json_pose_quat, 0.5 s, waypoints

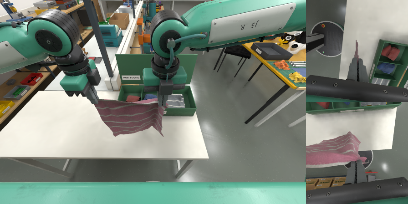R 392 -30 339, 0 -1 -100, 10 -99 0, 2. L 405 201 337, 1 0 -100, 100 -1 1, 2. Base. Head 0 49. Camera 133 1 635, 66 0 -75, 0 -100 0
{"right": {"position": [0.392, -0.030, 0.339], "rotation": [0.002, 0.999, 0.052, -0.002], "gripper": 0.002}, "left": {"position": [0.405, 0.201, 0.337], "rotation": [0.003, 0.711, 0.703, 0.006], "gripper": 0.002}, "base": [0.000, 0.000, 0.000], "head": [-0.001, 0.849]}

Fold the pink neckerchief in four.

{"right": {"position": [0.392, -0.029, 0.339], "rotation": [0.003, 0.999, 0.040, 0.002], "gripper": 0.006}, "left": {"gripper": 0.000}}
